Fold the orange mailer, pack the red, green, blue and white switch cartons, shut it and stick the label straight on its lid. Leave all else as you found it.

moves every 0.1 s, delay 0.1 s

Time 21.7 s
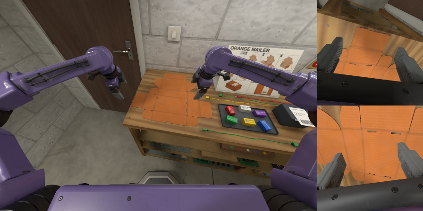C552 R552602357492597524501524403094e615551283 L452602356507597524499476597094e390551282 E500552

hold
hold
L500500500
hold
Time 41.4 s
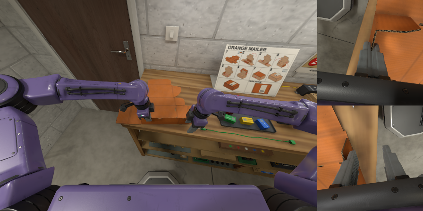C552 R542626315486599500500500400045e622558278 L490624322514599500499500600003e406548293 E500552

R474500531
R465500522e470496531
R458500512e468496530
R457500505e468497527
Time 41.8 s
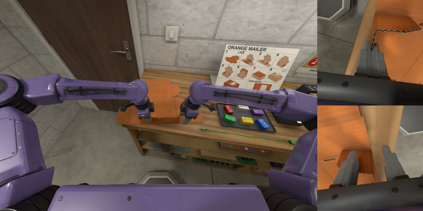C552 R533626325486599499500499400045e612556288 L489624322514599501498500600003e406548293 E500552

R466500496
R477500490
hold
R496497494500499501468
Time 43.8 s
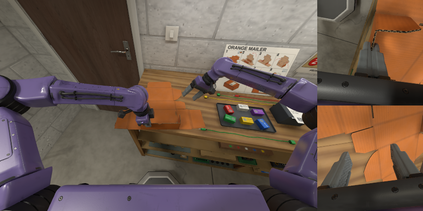C552 R547615356450586499414450499071e616555284 L490624314514599501499500600003e404546292 E500552

hold
hold
hold
R504515501500500506500 L498499499500500497500
R507529502500500511500 L497498499500500494500
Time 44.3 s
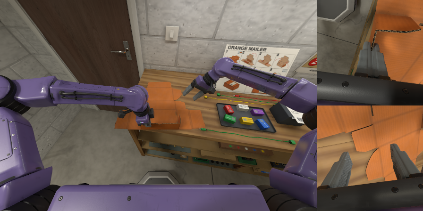C552 R547615356450586500414450499071e616555284 L490624314514599501499500600003e404547292 E500552

R506538503500500514500e510532497 L496497500500500492500
R499534503501500513500 L496497500499500491500
R487525502501500509500
R476515501 L498499500
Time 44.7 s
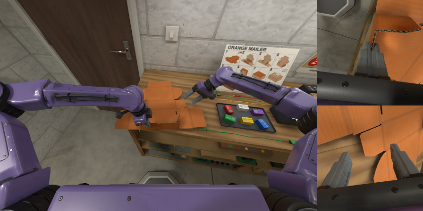C552 R548626357438578499422438499071e618564284 L488623314522598500500500600003e398549288 E500552

R469509500500500502500 L499499500500500498500
R468506500 L500500500
R476504499 L501501500500500502500
R485501499500500499500 L503502500500500505500
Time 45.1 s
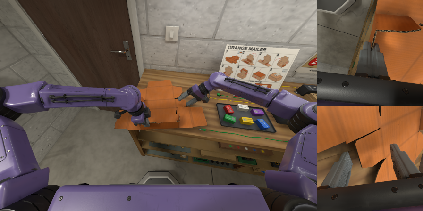C552 R539629357436577499423436499071e614565288 L488623314524597500500500600003e398550288 E500552

R489494500500500494500 L504503500500500508500
R486487500500500488500 L505503499500500508500
R478482500500500483500 L504502500
R472482500500500480500
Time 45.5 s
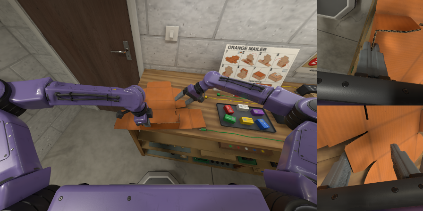C552 R534627357442581499419442499071e610559291 L489624313515599500499500600003e403546291 E500552

R467487500501500479500e461469519 L500500500500501500500
R465494500501500478500e453472521 Le500504501
R464503500501500478500e447477521
R465511500500500478500e443483520
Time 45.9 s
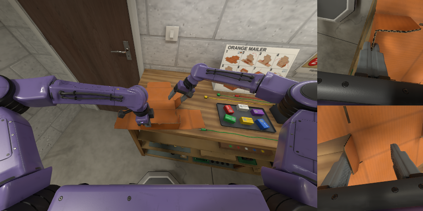C552 R524624357463593499407463499071e596550297 L489624314514599501499500600003e404547292 E500552

R467519500500500479500
R472525500500500480500
R479528499501500485500
R487526499501500491500
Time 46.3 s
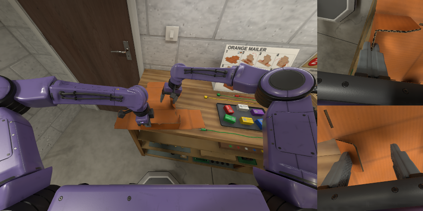C552 R514630357485599499401485499071e578548303 L490624314514599501499500600003e404547292 E500552

R494519499
R499507500 L501500500500500500500
R505488500
R513472500500500499500e512487493
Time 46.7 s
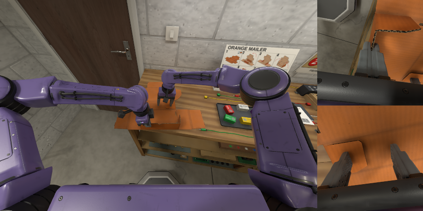C552 R512635357491600500400491499071e574548304 L489624314514599501499500600003e404547292 E500552

R526468501499500498500e518486492
R536475502496500496460e518491493
R538489507488500495500e504507502
R534500513479500495500e484525512
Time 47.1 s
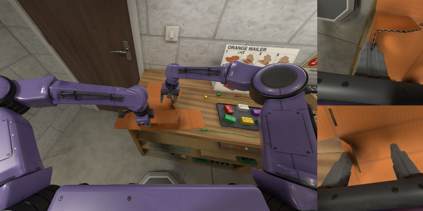C552 R520626357494600498400494499047e579545302 L489624314514599501499499600003e404547292 E500552

R527506516474499495500e467539518
R521507516473499496500
R516506512478499497500 L500501500
R510504506486499498500
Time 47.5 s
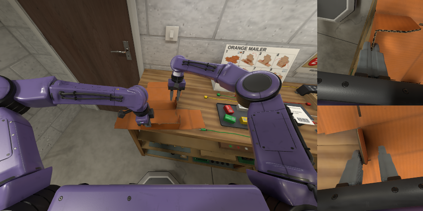C552 R529627362499596471400499500031e567559307 L490624314514599501499500600003e404547291 E500552

hold
hold
R501500500500500500470
hold
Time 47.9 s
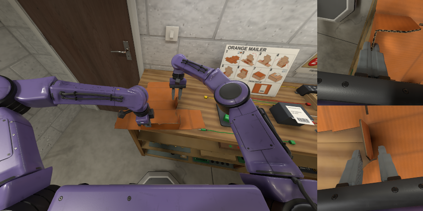C552 R531628363500593462400500499031e563563308 L490624314514599501499499600003e404547292 E500552

hold
hold
hold
hold
R501495499507500499500 L500500500
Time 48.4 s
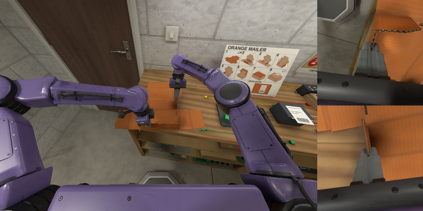C552 R531628363500593463400499499002e563563308 L490624314514599501500499600003e404547292 E500552

R501489498514500499500 L500500502
R502485497524500499500 L500500505
R502482497531500500500 L499500509
R502483499537500500500e550448471 L499500514
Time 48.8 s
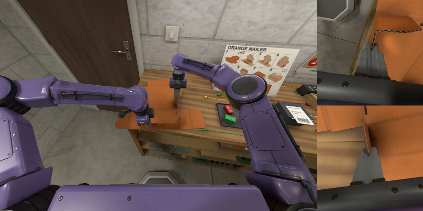C552 R531625363501598478400501500002e575549304 L490624315514599500500500600003e404547292 E500552

R501484500541499501500e544453468 L499500519501499501500
R500487502543499500500e534457467 L500500523502499500500
R499489503544499500500e520458468 L500500526
R499493502544499500500e505461472 L499500527503498500500
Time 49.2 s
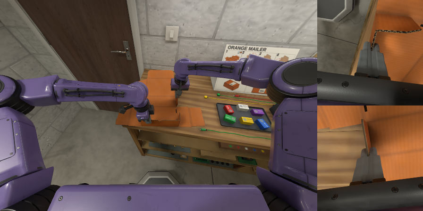C552 R531621363501597523400501501003e586535294 L490624321514599500501500600003e405548293 E500552

R499496500543498501500e494466477 L499500527
R499500497542498501500e491480488 L499500525503498500500
R499503495540498500500 L499500523
R498506494538498500500 L500500519503497501500
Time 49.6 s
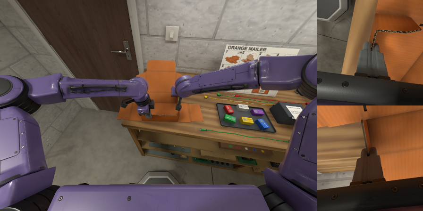C552 R532619364502575566400501501002e585527289 L490624329515599502502498600003e407550295 E500552

R497508492535497501500e499527520 L500500515
R497511490531497501500e505538524 L500500510
R497513490524498501500e508543523
R498512492515499501500e507534517
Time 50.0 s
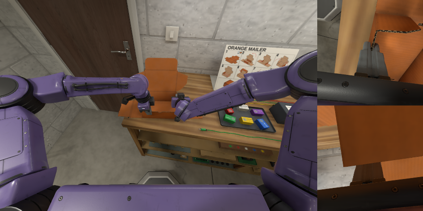C552 R532620362500542591400501500002e585537296 L490624333514599503501497600003e408550296 E500552

hold
hold
hold
hold
